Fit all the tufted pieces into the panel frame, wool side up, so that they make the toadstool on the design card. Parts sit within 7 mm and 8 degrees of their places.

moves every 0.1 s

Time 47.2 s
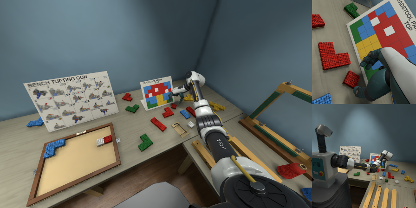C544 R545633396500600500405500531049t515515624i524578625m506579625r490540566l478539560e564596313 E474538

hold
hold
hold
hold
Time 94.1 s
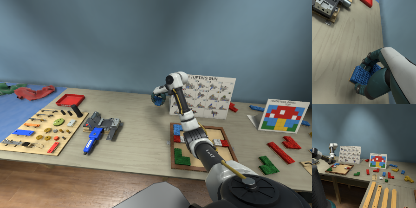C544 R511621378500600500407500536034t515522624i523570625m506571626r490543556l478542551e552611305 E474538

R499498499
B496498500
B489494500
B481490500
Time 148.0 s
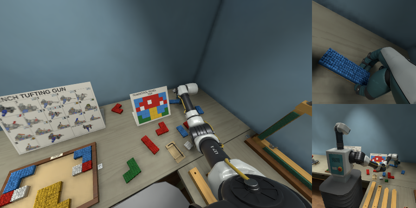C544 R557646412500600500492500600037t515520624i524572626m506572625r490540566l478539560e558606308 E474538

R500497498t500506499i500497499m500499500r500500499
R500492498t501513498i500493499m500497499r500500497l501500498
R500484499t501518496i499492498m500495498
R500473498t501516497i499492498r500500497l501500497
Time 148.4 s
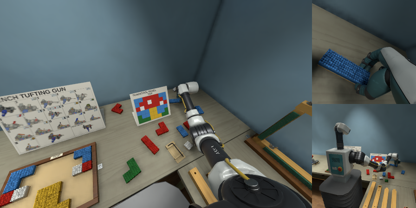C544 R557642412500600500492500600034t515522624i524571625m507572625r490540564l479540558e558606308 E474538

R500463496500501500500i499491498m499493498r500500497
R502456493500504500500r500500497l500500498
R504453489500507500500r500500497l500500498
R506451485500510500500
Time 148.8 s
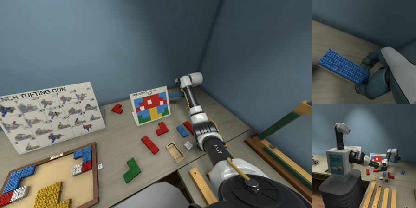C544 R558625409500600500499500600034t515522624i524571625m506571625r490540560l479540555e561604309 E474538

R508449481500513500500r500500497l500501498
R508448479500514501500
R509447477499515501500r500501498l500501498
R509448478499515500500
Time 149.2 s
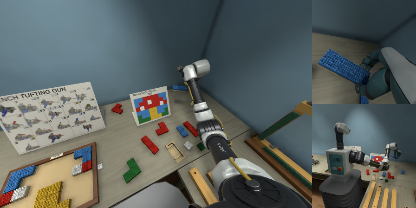C544 R562603400500600500521500598034t515522624i524571625m506571625r491541558l478541553e565601310 E474538

R508449479499515500500
R507458482499512500500r499501499l500501498
R505469486500509500500
R503481491500505500500
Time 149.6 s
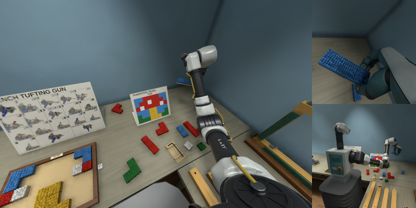C544 R565588394500600500536500593034t515522624i524571625m506571625r490542557l478542551e565595314 E474538

Rr500501499
R500496499
hold
hold
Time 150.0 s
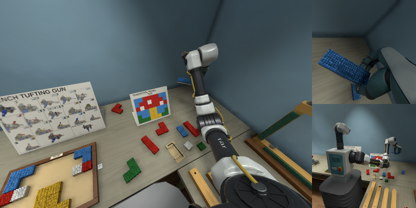C544 R565587394500600500537500593034t515522624i524571625m506571625r490543556l478542551e564594314 E474538

B499501502
B495505510
B489510521
B483515531
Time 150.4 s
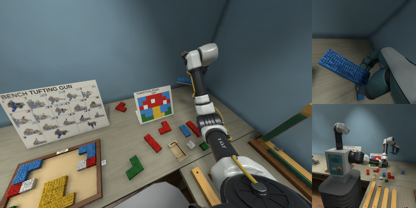C544 R565587393499600500536501593034t515522624i524571625m506571625r490543556l478542551e564594313 E474538

B477520541
B471525551
B467528558
B464531565
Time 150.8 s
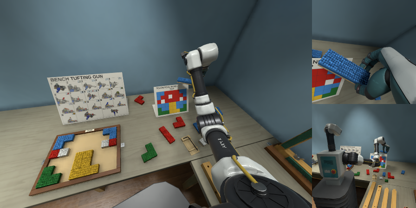C544 R565587393500600500536500593034t515522624i524571625m506571625r490543556l478542551e568594315 E474538

B461533570
B458535575
B457535577
B456536577
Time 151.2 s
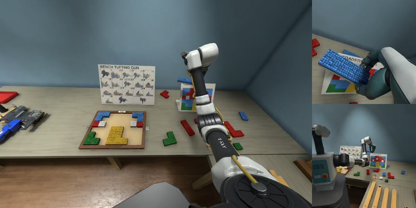C544 R566587393500600500536500593034t515522624i524571625m506571625r490543556l478542551e569594315 E474538

B455537579
B457535576
B460533571
B463531566
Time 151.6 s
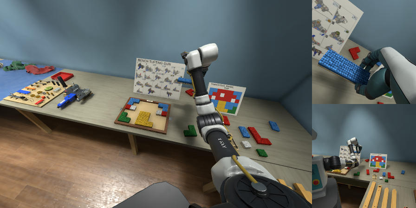C544 R566587394500600500537500593034t515522624i524571625m506571625r490543556l478542551e568594316 E474538

B466529561
B471525553
B476521545
B481517535
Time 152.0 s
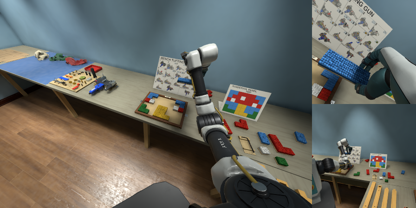C544 R566587394500600500537500593034t515522624i524571625m506571625r490543556l478542551e567594316 E474538

B486513525
B492507514
hold
hold
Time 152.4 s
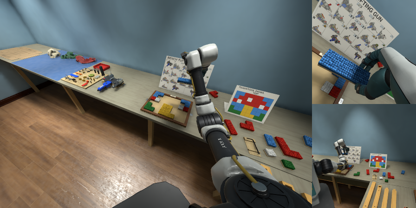C544 R566587394500600500537500593034t515522624i524571625m506571625r490543556l478542551e564594315 E474538

R494504500 B500500500
R486508499
R477514499
R471521501501501500500
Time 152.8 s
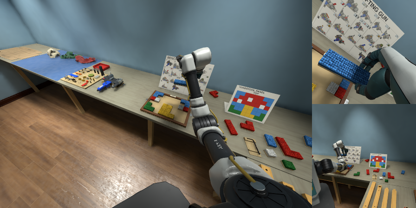C544 R559593395500600500537500593034t515522624i524571625m506571625r490543556l478542551e560597314 E474538

R466530503
R465533504500501500500
R464533504500501500500
R463532503500501500500
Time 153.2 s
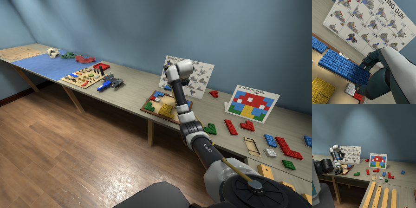C544 R544607396499600500538500592034t515522624i524571625m506571625r490543556l478542551e547605310 E474538

R462532503500501500500
R463532503
R463532503500501500500
R465532503
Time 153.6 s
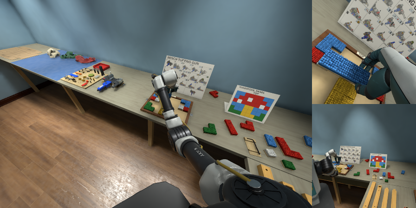C544 R528622398500600500540500592034t515522624i524571625m506571625r490543556l478542551e534610306 E474538

R467530503501501500500
R472527502
R481521501500501500500
R489515500
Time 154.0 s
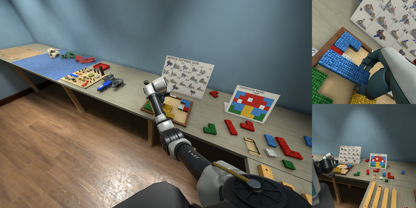C544 R518633400500600500541500591034t515522624i524571625m506571625r490543556l478542551e526611303 E474538

R495506500
R498501499
hold
hold
R500500499497501502500
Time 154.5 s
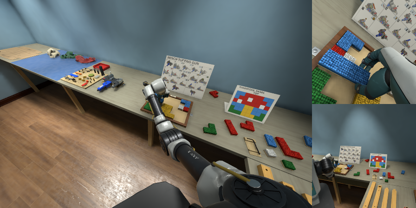C544 R517635400500600500541500591034t515522624i524571625m506571625r490543556l478542551e525611303 E474538

R500502500493501503500
R501503500492501504500
R500503500492501504500
R500505499495501502500
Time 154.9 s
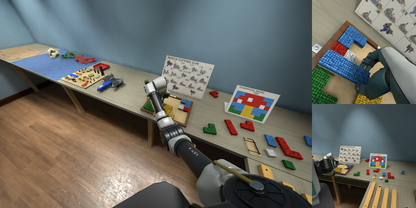C544 R517637400494599489542513590034t515522624i524571625m506571625r490543556l478542551e525607306 E474538

R500504499
R500503500
R501500502
R500498500504500498500
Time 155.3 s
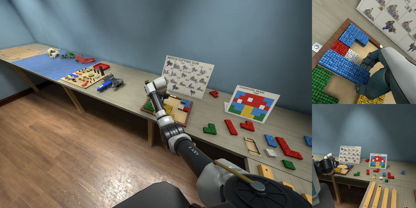C544 R517639400494599487542514590034t515522624i524571625m506571625r490543556l478542551e525606307 E474538

R499498497507500497500
R498500495509500496500
R498501496509500496500
R499502497
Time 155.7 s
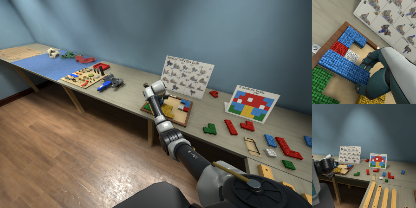C544 R517640400499600499543501590034t515522624i524571625m506571625r490543556l478542551e525612302 E474538

R501501498
R501502498
R500504498
R499505499
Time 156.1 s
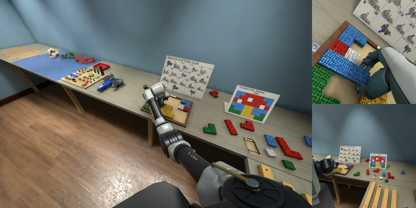C544 R517642400500600500543500590034t515522624i524571625m506571625r490543556l478542551e525613301 E474538

R499505499
R499504499
R499502499t501512498i499493499m501495499
Rt500504500i500498500m500498500
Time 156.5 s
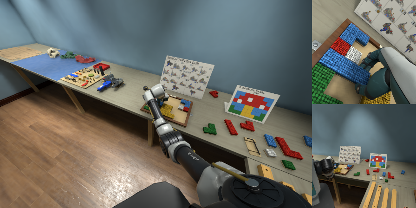C544 R517644400500600500543500590034t515522624i524571625m506571625r490543556l478542551e525613301 E474538

Rt500499500i500501500m500501500
Rt500497500i500503500m499503500
Rt500495500i500505500m500505500
Rt500495500i500506500m500505500r500500503l500498504
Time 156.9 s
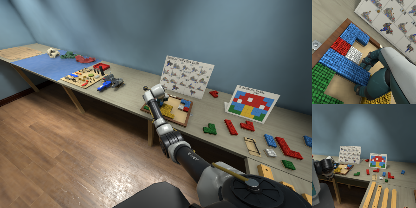C544 R517644400500600500543500590041t515518624i524574626m506574625r490543556l478542551e525613301 E474538

Rt500497500i500504500r500499504l500499503
Rr500498507l501498505
Rr500499504
Rr500500504l500500502
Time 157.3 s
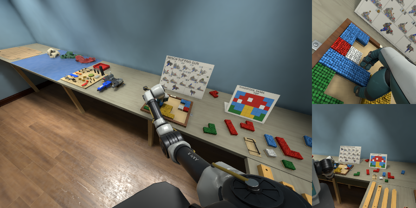C544 R517644400500600500543500590047t515515624i524578626m506578625r490541563l479539556e525613301 E474538

Rr500500502l500500502
Rr500500502l501499502
Rr500500502l501499503
R500497499
R500492498r500499501
R500484498t500499500i500501500m500501500
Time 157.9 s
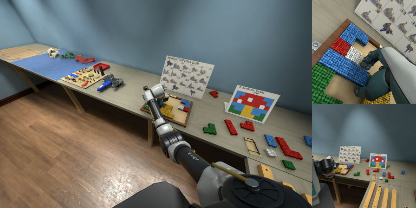C544 R517643400500600500543500590048t515515624i524578626m506578625r490541566l479539559e525613301 E474538

R499478497500504500500
R498475496500507500500
R497480494500511500500
R497487492500514500500
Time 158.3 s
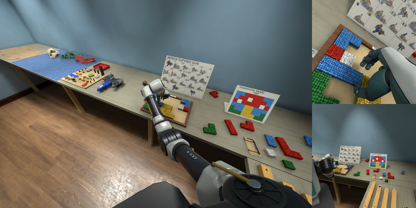C544 R517635399499600500552500586049t515515624i524579625m506579625r490540566l479539560e522611303 E474538

R497494491500515500500
R497495492500515500500
R497497492500514500500
R497498493500513499500
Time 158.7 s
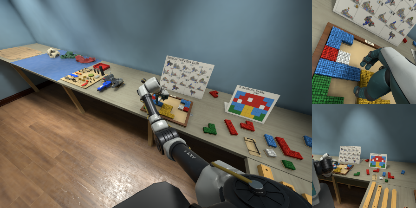C544 R516633395499600500569500572049t515515624i524579625m506579625r490540566l479539560e519609303 E474538

R498499494500510499500
R498498496500507500500
R499499497
R500498498500501500500
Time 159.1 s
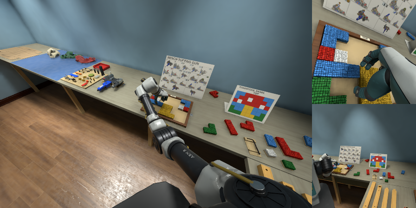C544 R515634394500600500577500564049t515515624i524579625m506579625r490540566l479539560e517608303 E474538

hold
hold
hold
B501499495
B502498487
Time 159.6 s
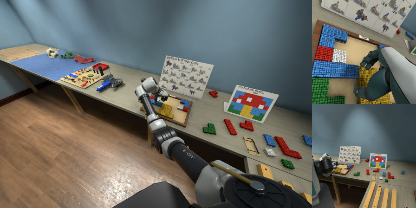C544 R515633394500600500577500564049t515515624i524579625m506579625r490540566l479539560e516608303 E474538

B504497477
B506496469
B508494460
B509493452
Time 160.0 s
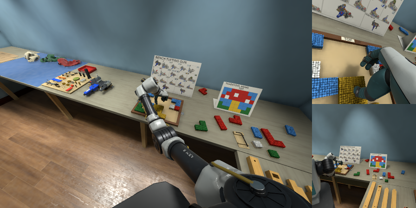C544 R515634394500600500577500564049t515515624i524579625m506579625r490540566l479539560e517608303 E474538

B510492445
B511491438
B512489432
B513489428
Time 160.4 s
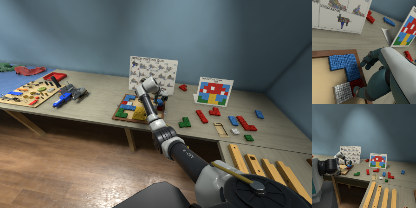C544 R515634394500600500577500564049t515515624i524579625m506579625r490540566l479539560e514608302 E474538

B514489424
B514488421
B514488420
B514488421
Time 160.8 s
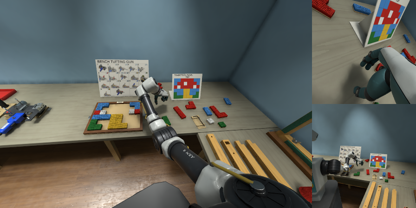C544 R515634394500600500577500564049t515515624i524579625m506579625r490540566l479539560e514608302 E474538

B514488421
B514488422
B513489426
B512489430
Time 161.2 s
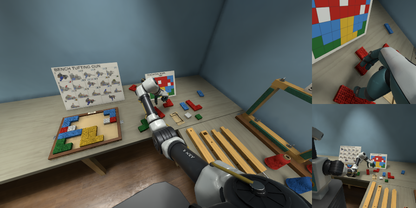C544 R515634394500600500577500564049t515515624i524579625m506579625r490540566l479539560e514608302 E474538

B512490435
B511491441
B509492449
B508494457
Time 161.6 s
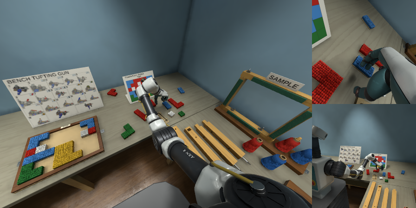C544 R515634394500600500577500564049t515515624i524579625m506579625r490540566l479539560e515608302 E474538

B506495465
B505496472
B503498482
B502499492
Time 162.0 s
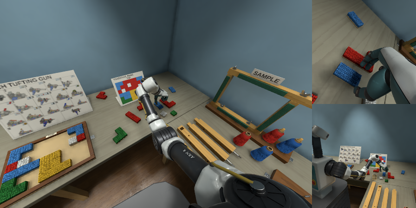C544 R515634394500600500577500564049t515515624i524579625m506579625r490540566l479539560e516608303 E474538

hold
hold
hold
hold
R501504499500501500500
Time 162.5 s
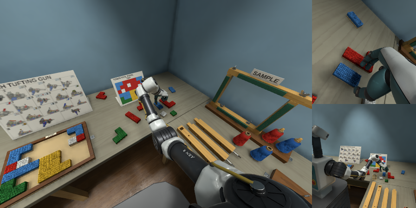C544 R515634394500600500577500564049t515515624i524579625m506579625r490540566l479539560e517608303 E474538

R502511499
R504516499500502500500
R504516500
R502510499
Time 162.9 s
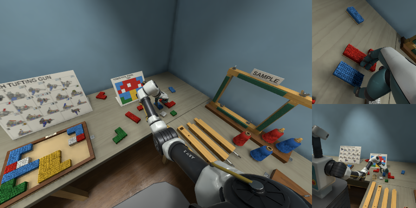C544 R517640394500600500578500562049t515515624i524579625m506579625r490540566l479539560e518609302 E474538

R500503499
R499501499
R499503499
R500508498500501500500
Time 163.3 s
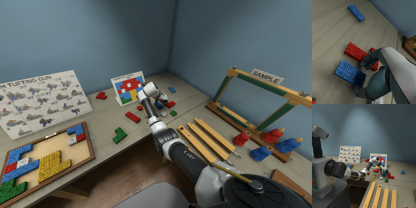C544 R517642394500600500578500562049t515515624i524579625m506579625r490540566l479539560e518609302 E474538

R500510498t500505500i500495500m500495500
R500508499
R499503499t500505500i500495500m500495500
Rt500505500i500495500m500495500
